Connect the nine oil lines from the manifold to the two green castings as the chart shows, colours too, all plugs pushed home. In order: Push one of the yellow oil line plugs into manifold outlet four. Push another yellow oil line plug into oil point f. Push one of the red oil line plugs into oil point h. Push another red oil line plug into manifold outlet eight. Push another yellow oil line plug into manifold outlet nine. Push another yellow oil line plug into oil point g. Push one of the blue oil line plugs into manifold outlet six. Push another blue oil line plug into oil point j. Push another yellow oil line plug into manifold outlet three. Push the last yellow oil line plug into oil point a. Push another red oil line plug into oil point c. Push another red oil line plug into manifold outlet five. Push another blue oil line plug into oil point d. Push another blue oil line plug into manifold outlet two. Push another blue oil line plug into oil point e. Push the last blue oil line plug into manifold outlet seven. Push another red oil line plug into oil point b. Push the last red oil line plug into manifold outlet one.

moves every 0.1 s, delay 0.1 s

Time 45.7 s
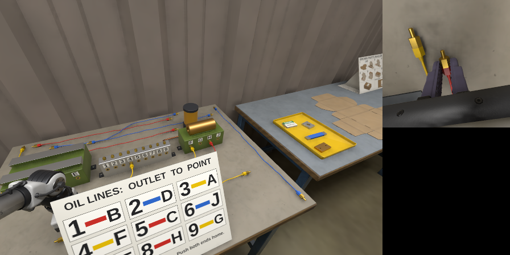C537 R408655316497600499462500592014e412551238

R500500500
hold
hold
R500487501e499504491
R502474502500501500500e499507484
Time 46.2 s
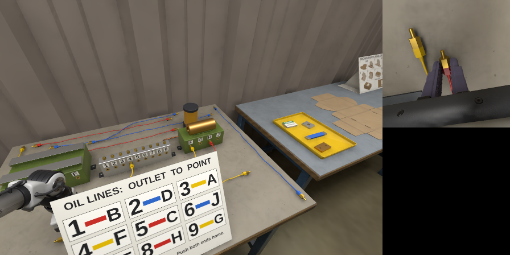C537 R408654316498600499462500592014e412552236

R505467504500506500500e500505486
R509465508500512500500
R515468513500516499500e501495502
R520473517500518499500e498504507
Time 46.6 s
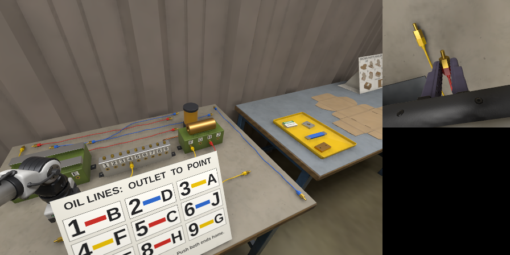C537 R412638319498600500477500597014e412551233

R524478520500519500500e497507513
R526483523500519500500e498502520
R527487524500519500500e500497525
R528490525500519499500
